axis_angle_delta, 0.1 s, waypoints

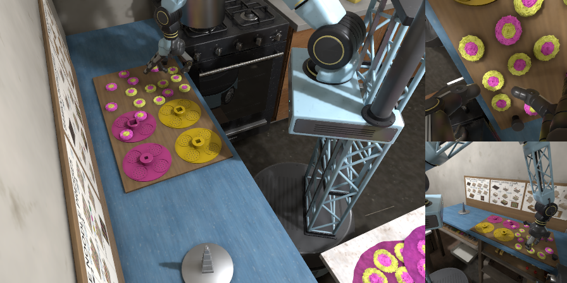R 663 -274 54, 2 1 -100, 99 11 2, 56, tips 0 -41 164, 30 125 157, 0 38 166, -30 123 159. Base. Camera 294 915 947, 11 -66 -75, -99 -15 -1

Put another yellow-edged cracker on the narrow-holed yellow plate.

position: -0.5 0.1 -1.7; gripper: 5.6; thumb: 0.0 0.0 -0.1; index: 0.0 -0.1 0.0; middle: 0.0 0.0 0.0; ring: 0.0 0.2 -0.1
base: 0.0 0.0 0.0
